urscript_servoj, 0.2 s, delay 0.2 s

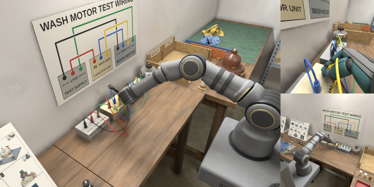R joints 5 68 21 68 82 -53 -6, 693 -33 77, 68 0 -74, 0 -100 0, 0, tips 10 35 103, 15 38 103, 6 38 52. Torso joints 595. Base. Camera 109 621 742, 46 -66 -60, -83 -56 0
servoj([0.0829, 1.1841, 0.3747, 1.1787, 1.4370, -0.9317, -0.0969])
rq_move(255)
set_thumb([0.010, 0.035, 0.103])
set_index([0.015, 0.038, 0.103])
set_middle([0.006, 0.038, 0.052])
set_torso([0.595])
set_base([0.000, 0.000, 0.0000])

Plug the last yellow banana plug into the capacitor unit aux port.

servoj([0.0867, 1.1651, 0.3778, 1.1926, 1.4434, -0.9343, -0.1040])
set_thumb([0.016, 0.059, 0.091])
set_index([0.019, 0.018, 0.090])
set_middle([0.006, 0.038, 0.053])
